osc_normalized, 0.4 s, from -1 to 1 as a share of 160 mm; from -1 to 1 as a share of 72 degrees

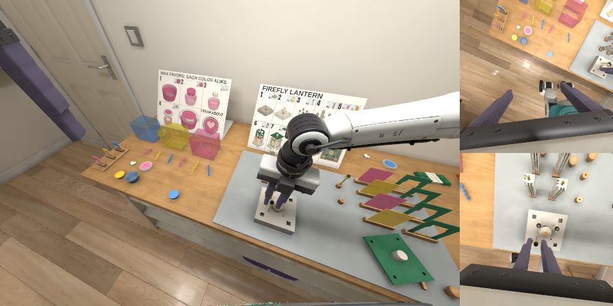R 363 -140 109, 0 4 -100, -38 -93 -3, 24. L 331 290 403, 0 0 -100, 18 -98 0, 128. Base. Camera 151 -3 543, 70 -3 -72, -4 -100 0

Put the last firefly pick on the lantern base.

[0.006, -0.023, 0.138, -0.001, 0.000, -0.004, 0.62, 0.000, 0.000, 0.000, 0.000, 0.000, 0.000, -1.00, 0.000, 0.000, 0.000]
